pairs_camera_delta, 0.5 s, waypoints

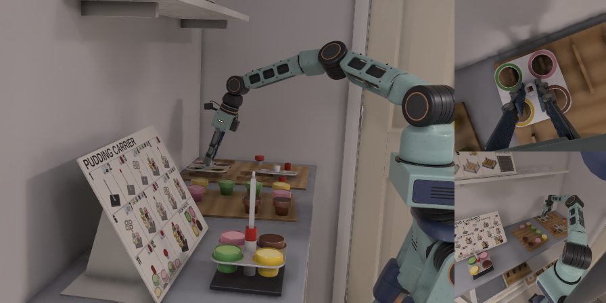R -62 23 1876, -36 89 28, 27 -19 94, 23. Base. Camera 474, 3 -98 -20

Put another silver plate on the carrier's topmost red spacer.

position x=+22 y=-46 z=-127 rotation rx=+0.0 ry=-0.5 rz=-0.1 grip=-10 | base forward=+0 left=+0 turn_left=+0.0
